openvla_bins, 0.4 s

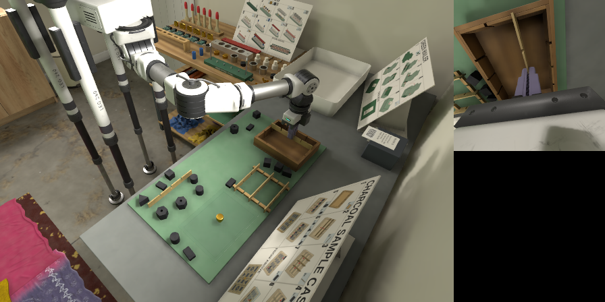R 243 -61 981, -2 69 72, 69 -52 51, 2. Base. Camera 1526, 2 -69 -72

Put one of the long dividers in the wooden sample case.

128 138 139 126 128 128 0 128 128 128
